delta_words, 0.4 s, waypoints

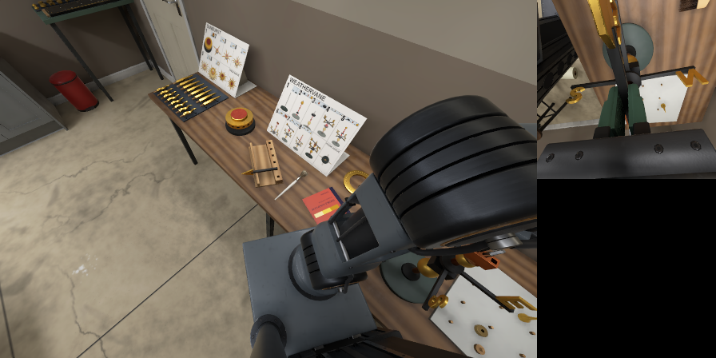R 463 443 140, 1 100 0, 72 0 70, 9. Base. Camera 786, 0 84 54, 100 0 0

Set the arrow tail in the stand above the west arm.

R left 1 down 5 tipaway 1 close 9 B500500500
